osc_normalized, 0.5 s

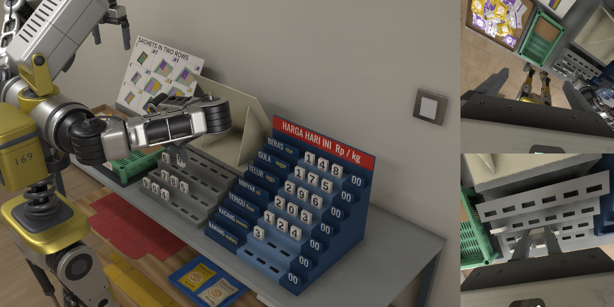R 416 -74 160, 27 1 -96, 2 -100 0, 29. L 403 221 469, 0 0 -100, 30 -95 0, 110. Base. Camera -445 -1208 1043, 59 61 -53, 71 -70 -2

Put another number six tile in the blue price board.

[-0.099, -0.632, 0.056, 0.000, 0.000, 0.000, 0.66, 0.000, 0.000, 0.000, 0.000, 0.000, 0.000, -1.00, 0.000, 0.000, 0.000]
